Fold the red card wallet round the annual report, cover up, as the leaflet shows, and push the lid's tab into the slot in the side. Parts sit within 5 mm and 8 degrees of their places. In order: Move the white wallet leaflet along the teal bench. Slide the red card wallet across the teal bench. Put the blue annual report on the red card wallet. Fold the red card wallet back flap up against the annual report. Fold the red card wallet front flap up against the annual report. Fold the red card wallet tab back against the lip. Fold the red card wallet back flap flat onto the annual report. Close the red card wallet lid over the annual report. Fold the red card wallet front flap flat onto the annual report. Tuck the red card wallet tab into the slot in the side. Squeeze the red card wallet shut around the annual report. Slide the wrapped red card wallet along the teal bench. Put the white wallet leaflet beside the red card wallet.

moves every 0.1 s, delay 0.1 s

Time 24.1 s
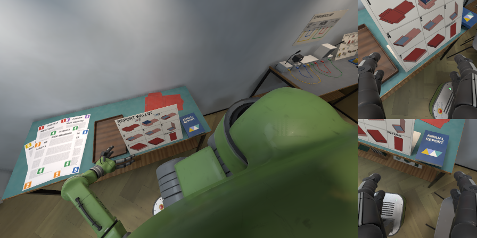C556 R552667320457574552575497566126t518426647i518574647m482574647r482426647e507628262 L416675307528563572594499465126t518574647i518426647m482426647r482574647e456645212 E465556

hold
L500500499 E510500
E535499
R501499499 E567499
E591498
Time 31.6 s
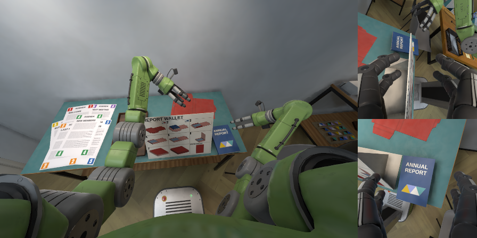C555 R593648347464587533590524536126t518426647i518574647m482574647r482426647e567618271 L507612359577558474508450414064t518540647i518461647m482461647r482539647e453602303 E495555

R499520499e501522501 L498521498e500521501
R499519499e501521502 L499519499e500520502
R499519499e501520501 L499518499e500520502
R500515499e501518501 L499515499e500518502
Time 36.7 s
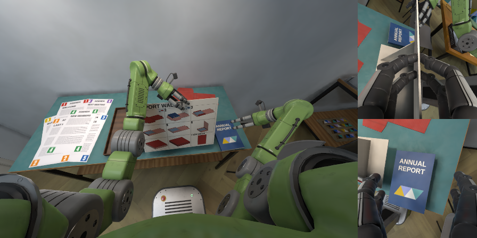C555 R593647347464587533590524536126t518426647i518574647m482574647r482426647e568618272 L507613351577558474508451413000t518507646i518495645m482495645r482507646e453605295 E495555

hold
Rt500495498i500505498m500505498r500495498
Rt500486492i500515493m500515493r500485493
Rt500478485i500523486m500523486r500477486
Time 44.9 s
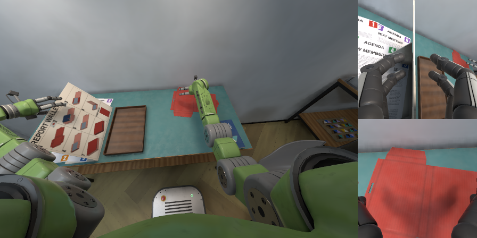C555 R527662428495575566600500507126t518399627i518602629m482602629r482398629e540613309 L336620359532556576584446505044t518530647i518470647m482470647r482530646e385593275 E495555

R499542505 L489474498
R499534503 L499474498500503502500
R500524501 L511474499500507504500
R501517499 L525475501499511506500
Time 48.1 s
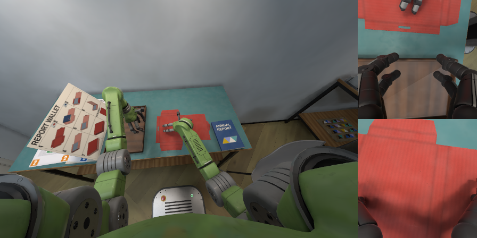C555 R498684365486582555597500525126t518399627i518602629m482602628r482397628e541635262 L440659349527596494509491401066t518541647i518459647m482459647r482540646e440616280 E495555

R502503467498500500500 Le501477495
R503503466497500500500m500498501r500501500
R503503466497499499500r500502501 L501499499
R503503467497499499500
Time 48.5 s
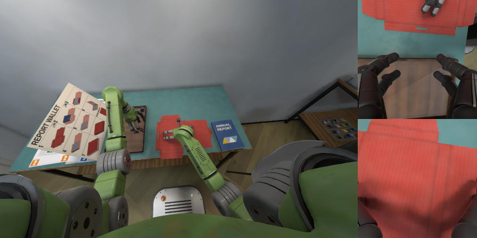C555 R499684350486584552597500526126t518399627i518602629m482603628r482397628e546635252 L440659349527596494509491401066t518541647i518459647m482459647r482540646e440616280 E495555

R503504468
R503504467498500499500
R503504468497499499500
R503504479
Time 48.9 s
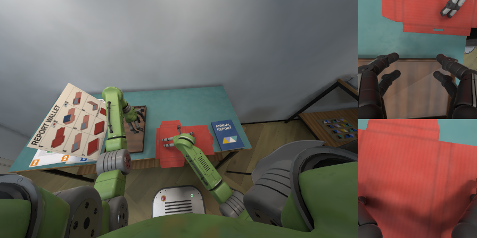C555 R499684337487586550597500526126t518399627i518602629m482601629r482398629e552634244 L440659349527596494509491401066t518541647i518459647m482459647r482540646e440616280 E495555

hold
hold
R501504498
Rm500501500
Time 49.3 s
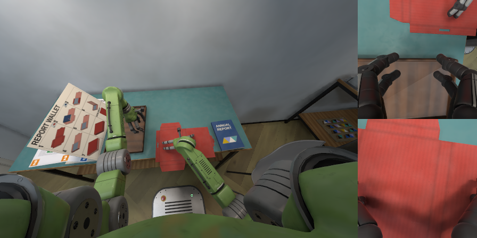C555 R499684334487587548596500527126t518399627i518602629m482602629r482398629e554633242 L440659350527596494510491401066t518541647i518459647m482459647r482540646e440616280 E495555

hold
Rr500498498 L499500500
Rm500499501
Rm500498501
hold
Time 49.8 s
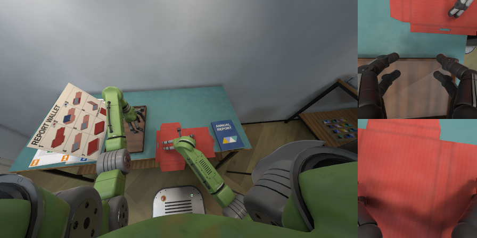C555 R499684334486587548596500527126t518399627i518602629m482603628r482399629e554633242 L439660350527596494509491401066t518541647i518459647m482459647r482540646e440616281 E495555

Rr500497498
Rm500498501
R501504497r500498498
R499503495
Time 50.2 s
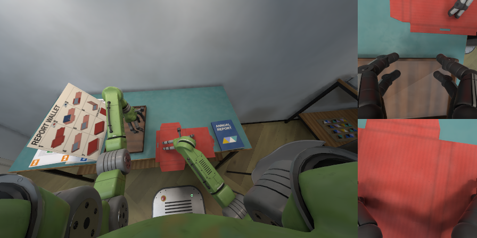C555 R500684334487587548596500527126t518399627i518602629m482602629r482395627e554633242 L439660350527596494510491401066t518541647i518459647m482459647r482540646e440616280 E495555

R498503493r500501501
R497503493r500501501
R497503493
R497503493r500503502
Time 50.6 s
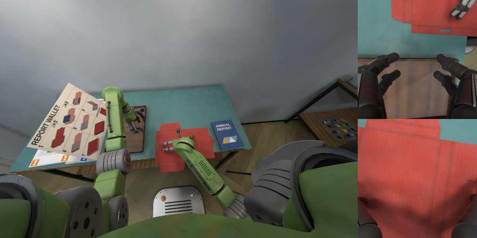C555 R499684332487587548596499527126t518399627i518602629m482602629r482395626e554633241 L439660350527596494510491401066t518541647i518459647m482459647r482540646e440616280 E495555

hold
R500503496r500503502
R501497497m500500499
R501486498
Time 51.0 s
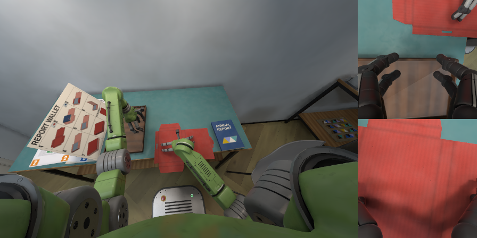C555 R498684331487587548596500527126t518399627i518602629m482602629r482397628e555633241 L439660350527596494510491401066t518541647i518459647m482459647r482540646e440616280 E495555

R502477499500498499500m500502498
R506474501500494498500m500504497
R514477503499487495500r500498498
R523481505499479491500
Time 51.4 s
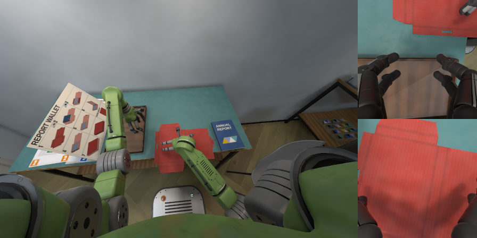C555 R499676330486587547595498531126t518399627i518602629m482599631r482400630e555631240 L439660350527596494510491401066t518541647i518459647m482459647r482540646e440616280 E495555

R528483506498474488500
R530483506498473487500
R529483507498473488500
R529484507498472488500
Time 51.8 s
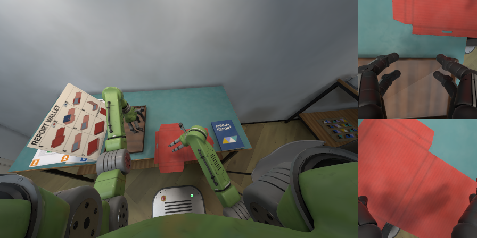C555 R510669333484590540577486563126t518399627i518602629m482601630r482400630e552629240 L439660350527596494510491401066t518541647i518459647m482459647r482540646e440616280 E495555

R529484507498472487500
R529484506498473487500
R529484506497473487500
R529484506497473488500
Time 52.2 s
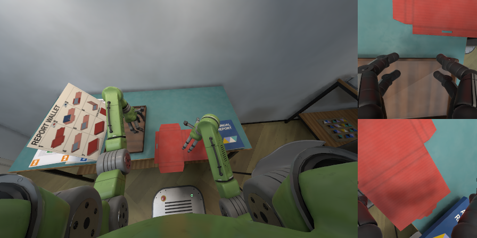C555 R523662336486594531540477588126t518399627i518602629m482601630r482400630e549627245 L439660350527596494510491401066t518541647i518459647m482459647r482540646e440616280 E495555

R528485506498473488500
R528485506498473487500
R528486506498472488500t500505504i500494503m500494503r500506503e499497519
R528490505498472490500e500499517
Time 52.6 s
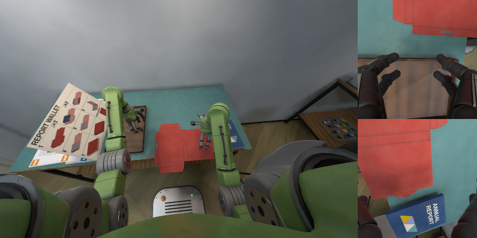C555 R535655339492597523497476597126t518399627i518602629m482601630r482400630e548624253 L439660350527596494510491401066t518541647i518459647m482459647r482540646e440616280 E495555

R528495504498472492500t500505504i500494503m500494503r500505503e502499515
R527499503497471494500i500499500m500499500r500501500e503498513 L500499499
R527502502497471496500t500504503i500495504m500494504r500506504e504497513
R527502502497471496500t500502502i500500501m500501500r500501500e505495513
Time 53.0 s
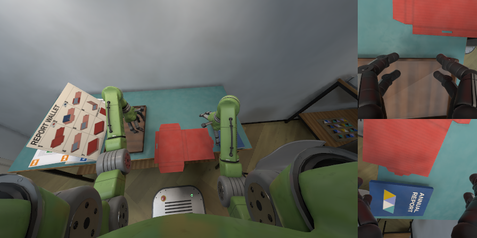C555 R547652341495598517453482586126t518404631i518593634m482593634r482407634e548623260 L439659350527596494510491401066t518541647i518459647m482459647r482540646e440616280 E495555

R526503501497470496500t500502501i500496502m500497502r500503502e505491511 Le500500501
R526503502497470496500t500501501i500501499m500502499r500497499
R526503502497471496500r500498499
R525503502498471496500
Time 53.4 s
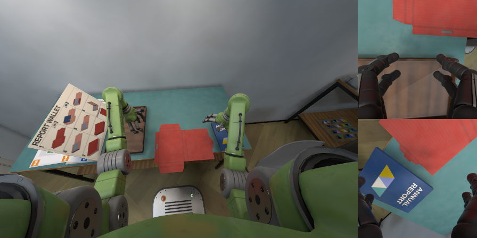C555 R559655342494599510419489557126t518407633i518590636m482591636r482409635e551622265 L439661350527596494510491401066t518541647i518459647m482459647r482540646e440617280 E495555

R526502502498470496500m500501499
R526503501497470495500i500501499
R526502501497471495500
R525503502498471496500
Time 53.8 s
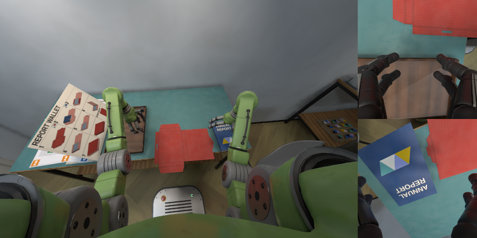C555 R570657343496600503401496516126t518407634i518592635m482593635r482407634e554622271 L439661349527596494510491401066t518541647i518459647m482459647r482540646e440617280 E495555

R520502501498477497500
R510500500499489498500
hold
hold
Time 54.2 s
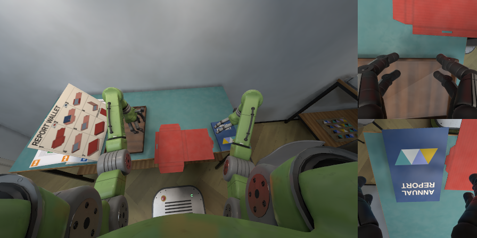C555 R579658343500600500401499484126t518407634i518593634m482593634r482407634e556623275 L439661349527596494510491401066t518541647i518459647m482459647r482540646e440617280 E495555

hold
hold
R499500499
R498500499
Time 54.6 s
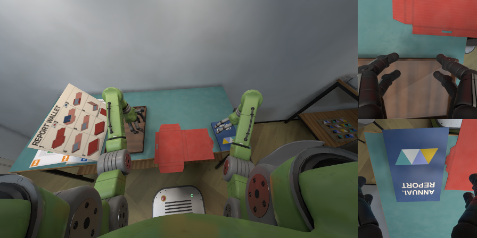C555 R579658343500600500401500484126t518407634i518593634m482593634r482407634e556623275 L439661349527596494510491401066t518541647i518459647m482459647r482540646e440617280 E495555

hold
R499499499
hold
hold
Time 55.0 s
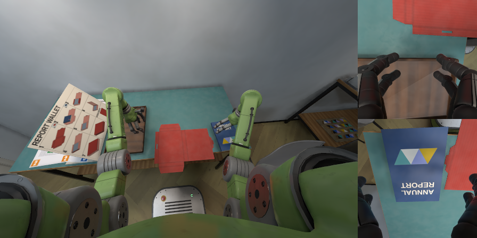C555 R578658343500600500401500484126t518407634i518593634m482593634r482407634e556623275 L439661349527596494510491401066t518541647i518459647m482459647r482540646e440617280 E495555

R501514499
R501529500500499500500e499515497
R501531500e499512495
R501526500
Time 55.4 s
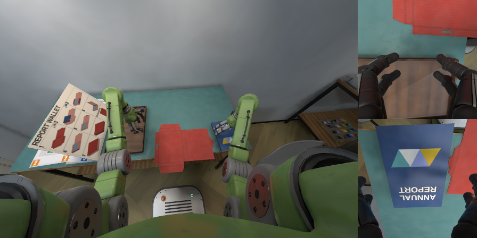C555 R578666344500600499401500484126t518407634i518593634m482593634r482407634e556626274 L439660349527596494510491401066t518541647i518459647m482459647r482540646e440617280 E495555

R501521499
R500516499
R500514499
R500513499
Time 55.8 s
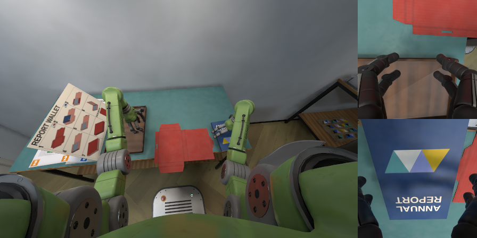C555 R579674344500600500401500483126t518407634i518593634m482593634r482407634e556630273 L439660349527596494510491401066t518541647i518459647m482459647r482540646e440617280 E495555

R500508499
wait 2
Rt500503502i500497502m500497502r500503502
Rt500508506i500491506m500492506r500508506
Rt500511508i500488508m500488508r500512508
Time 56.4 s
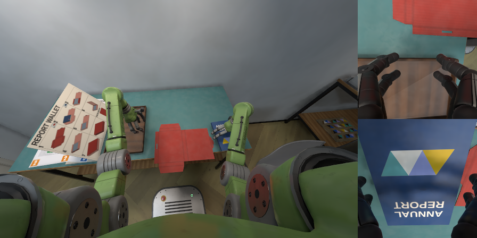C555 R579677344500600500401500484126t518408634i518593634m482592634r482408635e555632272 L439660349527596494510491401066t518541647i518459647m482459647r482540646e440617280 E495555

Rt500511507i500488508m500488508r500512508
Rt500510507i500490507m500488508r500512508
Rt500503502i500490505m500489505r500502501
R499500499t500504501i500490504m500489504r500511504
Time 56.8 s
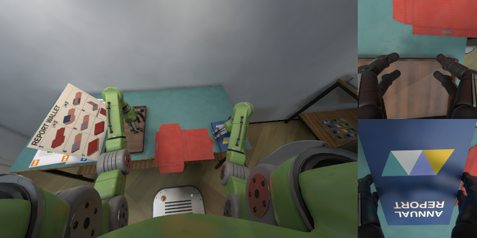C555 R579677344500600500401500483126t518419643i518582642m482582642r482418642e555632272 L439660349527596494510491401066t518541647i518459647m482459647r482540646e440617280 E495555

Rt500513504i500476507m500475507r500526508
Rt500523507i500466508m500465508r500540510
Rm500465508r500540509
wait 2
R500492499r500538509
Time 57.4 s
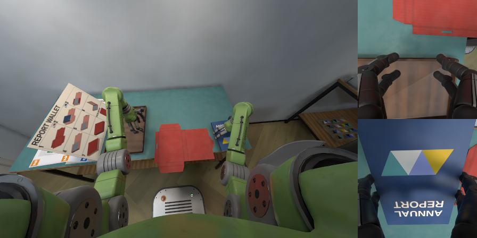C555 R579677344500600500401500483126t518420643i518579643m482579643r482419643e555631272 L439660350527596494510491401066t518541647i518459647m482459647r482540646e440617280 E495555

R499484499
R495479499
R489480497
R480483495
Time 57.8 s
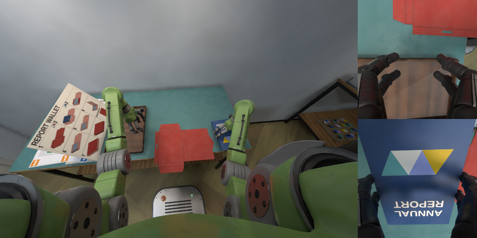C555 R578673343500600500401500484126t518420643i518579643m482579643r482420643e555629272 L439660349527596494510491401066t518541647i518459647m482459647r482540646e440617280 E495555

R471486493
R466488492
R468489493e492490491
R480493495e495492495
